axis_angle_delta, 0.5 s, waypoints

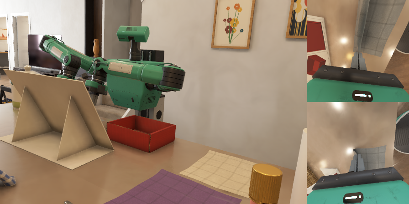R 520 -88 1003, 31 0 -95, -95 -1 -31, 1. L 514 141 1000, 31 1 -95, -95 -1 -31, 2. Base. Camera 1288 1095 1286, -78 -59 -20, -61 79 6

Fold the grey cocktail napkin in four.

right position: -2.7 -0.2 -1.9; rotation: -0.03 -1.00 0.00 4.8; gripper: 0.0
left position: -2.7 -0.2 -1.9; rotation: 0.04 -1.00 0.00 5.0; gripper: 0.3
base: 0.0 0.0 0.0
